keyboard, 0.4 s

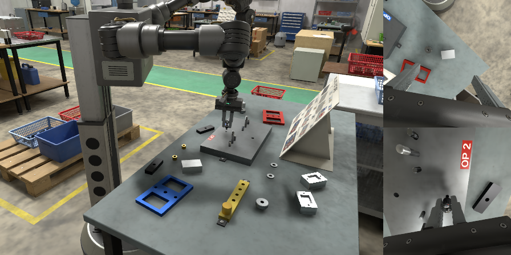R 169 507 1086, 0 100 0, -97 0 22, 17. L 270 298 1472, 0 100 0, 0 0 100, 110. Base. Camera 1422, 1 44 90, 100 -3 0

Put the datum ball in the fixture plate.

R> f8 x2
